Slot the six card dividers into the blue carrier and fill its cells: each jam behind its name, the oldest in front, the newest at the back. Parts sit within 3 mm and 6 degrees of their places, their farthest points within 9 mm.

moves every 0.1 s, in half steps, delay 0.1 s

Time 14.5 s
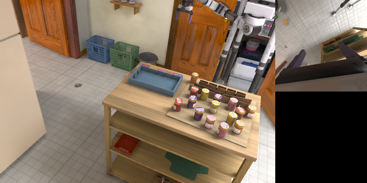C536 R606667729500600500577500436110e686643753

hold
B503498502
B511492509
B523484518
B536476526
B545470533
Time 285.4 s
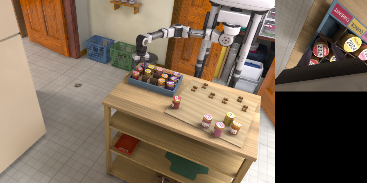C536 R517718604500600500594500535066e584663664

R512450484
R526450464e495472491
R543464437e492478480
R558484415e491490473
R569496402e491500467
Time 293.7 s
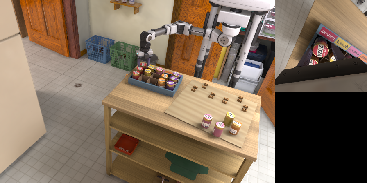C536 R523718619500600500594500535066e591662679

hold
R500484500
R501466498
R510448489e496470498
R524446474e499466497
R546460451
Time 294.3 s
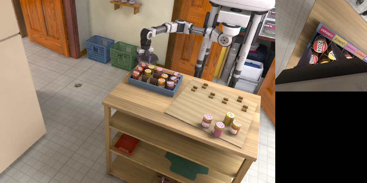C536 R525709617500600500594500535066e590657679

R566484432
R578494420
R582498415e491496482
R582498415
R582500415
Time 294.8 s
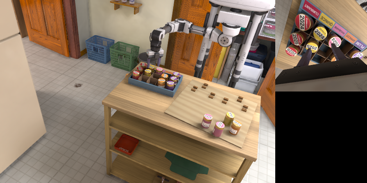C536 R544707597499600500594501535066e589657675

R582500415
R581500414e479498455
R581498414e478494448
R582498415e479492446
R582502415e479498437
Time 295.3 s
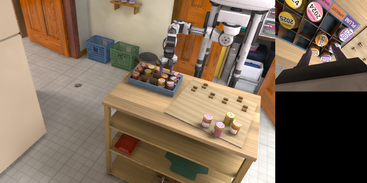C536 R564707576500600500594500535066e584656664

R581498414e480494431
R581498414e481494423
R582498415
R582500415
R582498417
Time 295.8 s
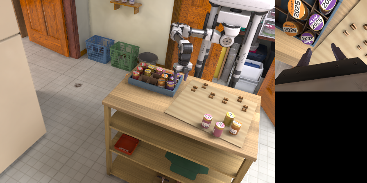C536 R585706555500600500594500535066e579655644

R580498416500500500500e495490407
R581500414
R581500414
R582500415
R582498415e519496396
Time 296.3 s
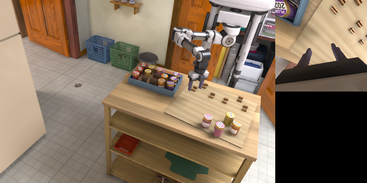C536 R605706533500600500594500535066e580655619

R582498415e525492397
R580500416e531492397
R580500416e538496401
R582498415e545492402
R582498415
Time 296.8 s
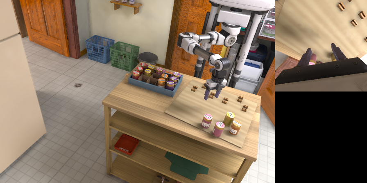C536 R626706512500600500594500535066e589653594

R581496414
R578504420
R567508430e554502428
R553514443e546500445
R534518465
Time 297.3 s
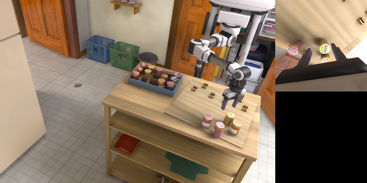C536 R644707494500600500594500535066e603653573

R518520482
R505512494
hold
R500500500
hold
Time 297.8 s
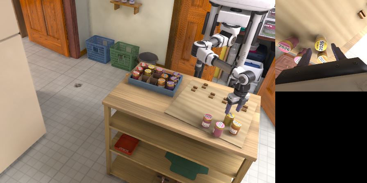C536 R646710491500600500594500535066e605654571

hold
R500524500
R500546500
R500552500
R500536500
R500518500
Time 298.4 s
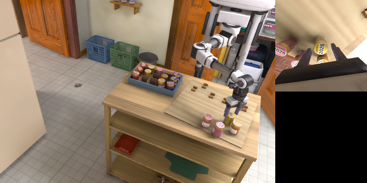C536 R646717491500600500594500535066e605659571

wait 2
R500500500500500500460
R500500500500500500460
R500500500500500500460
hold
R500500500500500500460
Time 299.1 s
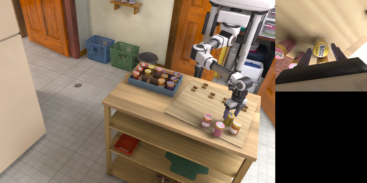C536 R646719491500600500594500535058e605660571

R500500500500500500460
R500496500500500500490
R500482500500500500490
R500462500500500500490
R502428501e503456499
